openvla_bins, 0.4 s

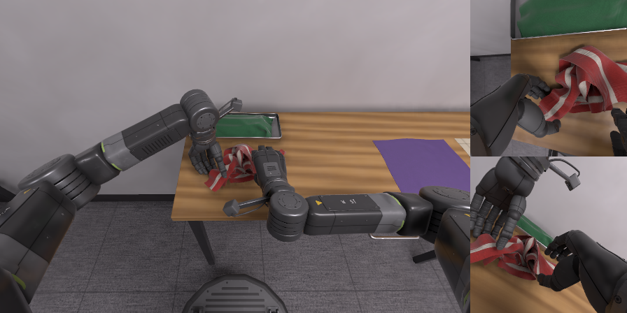R 63 33 594, -5 13 99, -8 -99 13, 40, tips 14 19 125, 21 74 126, 4 74 126, -12 75 122, -28 77 109. L -49 43 622, 35 86 37, 49 18 -86, 58, tips 15 -14 124, 21 -95 125, 4 -80 125, -13 -91 121, -28 -82 109. Base. Head 0 50. Camera 1378, 0 -61 -79

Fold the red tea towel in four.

128 128 128 128 128 128 107 128 128 128 128 128 128 128 128 128 128 128 128 128 128 128 132 131 124 128 128 128 162 128 128 128 129 130 128 128 128 128 128 128 128 128 128 128 128 128 128 128 128
